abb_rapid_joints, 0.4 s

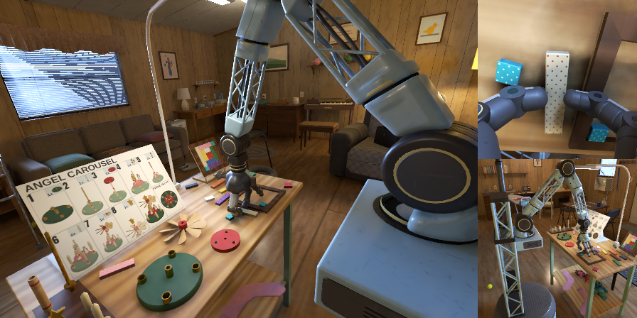R joints 7 35 2 126 -12 17 84, 571 -64 12, 1 -5 -100, 20 -98 5, 17, tips 0 -23 158, 30 122 160, 0 17 160, -30 120 161. Torso joints 472. Base. Camera 91 484 493, 62 -71 -35, -77 -64 -7
MoveAbsJ [7.2,35.5,1.7,126.3,-12.0,17.5,84.1], vmax, fine, tool0;
g_MoveTo 17.0;
Set_thumb [0.0,-23.2,158.1];
Set_index [30.3,121.7,159.7];
Set_middle [0.0,17.1,159.9];
Set_ring [-30.3,120.4,160.6];
Set_torso [471.7];
Set_base [0.0,0.0,0.0];

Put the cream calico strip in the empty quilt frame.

MoveAbsJ [11.6,30.4,3.4,124.1,-10.0,24.9,80.7], vmax, fine, tool0;
g_MoveTo 1.7;
Set_thumb [0.0,-20.0,156.4];
Set_index [30.3,111.1,167.4];
Set_middle [0.0,12.3,157.9];
Set_ring [-30.3,107.3,169.4];
